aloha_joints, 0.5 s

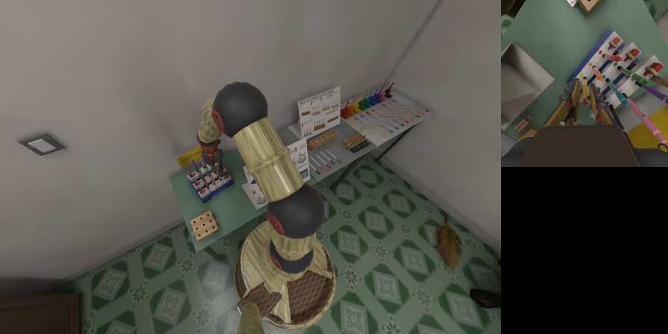R joints 0 13 35 94 -1 37 -134, 566 0 176, 0 -1 -100, 71 71 -1, 20. Torso joints 249. Camera 37 150 969, 46 -33 -82, -58 -82 0
[-0.005, 0.224, 0.609, 1.648, -0.022, 0.651, -2.333, 0.15, 0.249]

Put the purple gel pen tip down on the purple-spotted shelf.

[-0.005, 0.171, 0.574, 1.661, -0.021, 0.726, -2.335, 0.15, 0.249]
